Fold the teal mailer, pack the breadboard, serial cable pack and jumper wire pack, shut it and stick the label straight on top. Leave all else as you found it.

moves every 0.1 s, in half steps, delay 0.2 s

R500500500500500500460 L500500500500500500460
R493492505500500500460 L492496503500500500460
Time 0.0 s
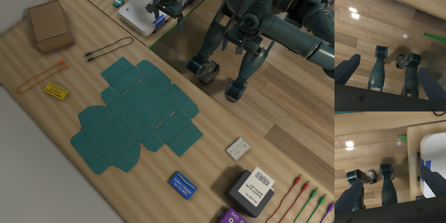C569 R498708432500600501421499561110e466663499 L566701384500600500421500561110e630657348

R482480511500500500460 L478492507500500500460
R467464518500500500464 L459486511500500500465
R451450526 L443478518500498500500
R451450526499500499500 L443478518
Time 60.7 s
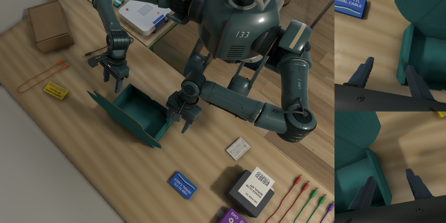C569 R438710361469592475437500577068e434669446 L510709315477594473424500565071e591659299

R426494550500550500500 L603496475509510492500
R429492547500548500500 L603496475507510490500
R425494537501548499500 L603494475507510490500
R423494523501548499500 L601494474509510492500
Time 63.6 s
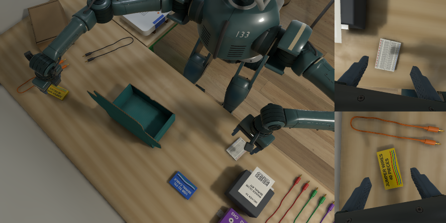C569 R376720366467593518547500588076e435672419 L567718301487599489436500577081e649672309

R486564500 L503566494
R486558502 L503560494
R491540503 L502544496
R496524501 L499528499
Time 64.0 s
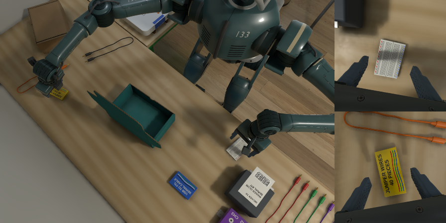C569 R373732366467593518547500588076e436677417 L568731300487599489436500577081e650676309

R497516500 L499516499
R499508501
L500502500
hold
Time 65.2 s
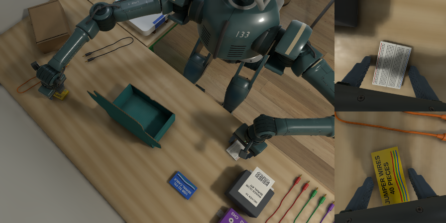C569 R372737367467593518547500588067e436679416 L568736299487599489436500577072e649677309

R500500500500500500497 L500500500500500500497
L500500500500500500497
R500500500500500500497 L500500500500500500497
L500500500500500500497
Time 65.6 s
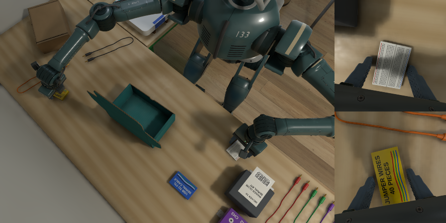C569 R372737367467593518547500588061e436679416 L568736299487599489436500577066e649677309

R500500500500500500497 L500500500500500500497
L500500500500500500497
R500500500500500500497 L500500500500500500497
L500500500500500500497
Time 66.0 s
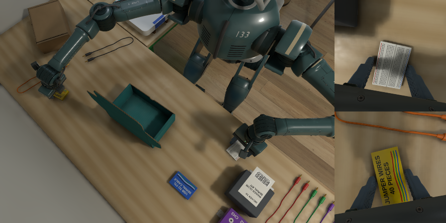C569 R372737367467593518547500588055e436679416 L568736299487599489436500577060e649677309

R500500500500500500497 L500500500500500500497
L500500500500500500497
R500500500500500500497 L500500500500500500497
L500500500500500500497
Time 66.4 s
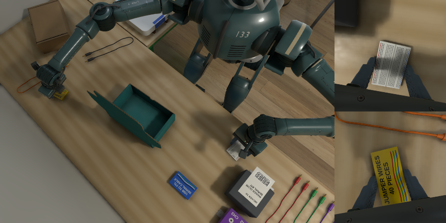C569 R372737367467593518547500588050e436679416 L568736299487599489436500577056e649677309

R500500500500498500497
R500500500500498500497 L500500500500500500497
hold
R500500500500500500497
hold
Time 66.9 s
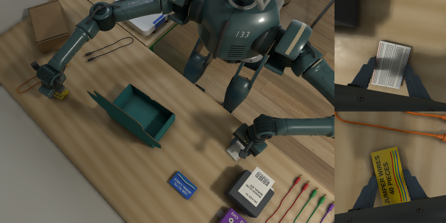C569 R372737367466593518547500588049e436679417 L568736299487599489436500577055e649677309

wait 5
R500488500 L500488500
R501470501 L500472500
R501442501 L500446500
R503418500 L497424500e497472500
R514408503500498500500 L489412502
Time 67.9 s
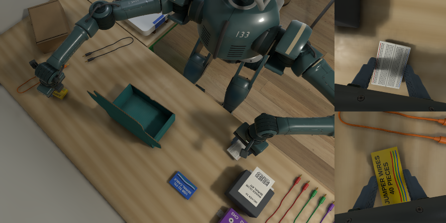C569 R372731367466593518547500589049e436676417 L568730299487599489436500577055e650675309

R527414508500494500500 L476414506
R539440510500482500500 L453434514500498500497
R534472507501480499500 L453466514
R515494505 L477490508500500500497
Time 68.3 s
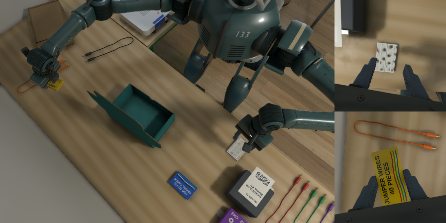C569 R378713368465592515540500591049e434669424 L562713301487598489435500576049e643669306

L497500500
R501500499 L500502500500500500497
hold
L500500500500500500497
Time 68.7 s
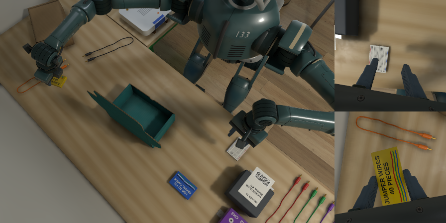C569 R380712369465593514537500593049e434669427 L559711302487598489435500576043e640668304

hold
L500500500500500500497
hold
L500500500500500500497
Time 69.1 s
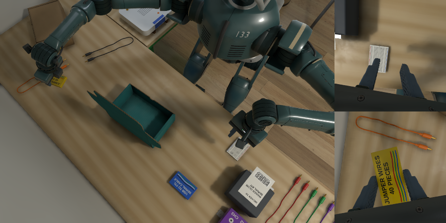C569 R380712368465593514537499593049e434669427 L559711302487599489435500576037e640668304

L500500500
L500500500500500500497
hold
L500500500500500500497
